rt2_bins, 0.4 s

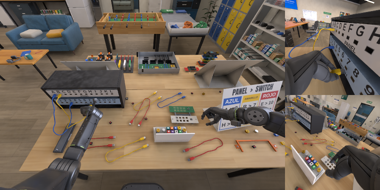R 413 -320 230, -11 33 -94, 95 33 0, 12, tips 13 22 105, 13 57 106, 5 36 62, -8 34 56, -18 33 50. L 604 377 86, 74 6 -67, 8 -100 0, 4, tips 10 -25 106, 13 -47 106, 5 -37 60, -8 -34 54, -18 -33 48. Base. Head 0 48. Camera 131 -1 741, 67 0 -75, 0 -100 0

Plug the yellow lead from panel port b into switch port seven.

0 128 128 128 128 128 128 217 128 128 128 128 128 128 128 128 128 128 128 128 128 128 128 128 128 128 127 126 125 255 128 128 128 128 128 128 128 128 128 128 128 128 128 128 128 128 128 128 128 128
